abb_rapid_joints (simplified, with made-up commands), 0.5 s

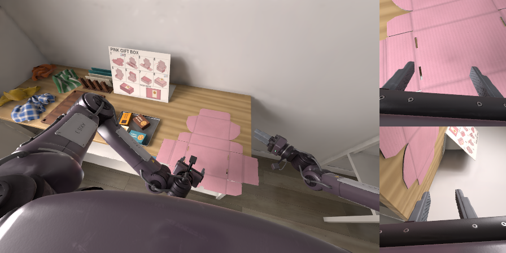R joints 60 62 -119 81 42 31 -31, 544 -236 976, 61 78 -16, -16 31 94, 43. L joints 70 27 -138 122 23 -79 90, 349 46 909, 68 -11 -73, -31 -94 -15, 97. Torso joints 853. Base. Head 12 55. Camera 126 14 1553, 56 12 -82, 21 -98 0
T_ROB_R: MoveAbsJ [60.3,62.2,-118.8,81.3,42.0,30.6,-31.4], v10, fine, tool0;
T_ROB_R: g_MoveTo 43.0;
T_ROB_L: MoveAbsJ [70.1,27.3,-138.4,121.9,22.7,-78.8,90.3], v10, fine, tool0;
T_ROB_L: g_MoveTo 97.0;
Set_torso [852.7];
Set_base [0.0,0.0,0.0];
Set_head [12.0,54.9];

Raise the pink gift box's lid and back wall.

T_ROB_R: MoveAbsJ [44.6,47.6,-101.6,52.1,62.1,56.1,-23.3], v300, fine, tool0;
T_ROB_R: g_MoveTo 51.5;
T_ROB_L: MoveAbsJ [65.2,7.3,-143.0,111.4,33.0,-93.9,106.5], v200, fine, tool0;
T_ROB_L: g_MoveTo 110.0;
Set_base [0.0,0.1,0.0];
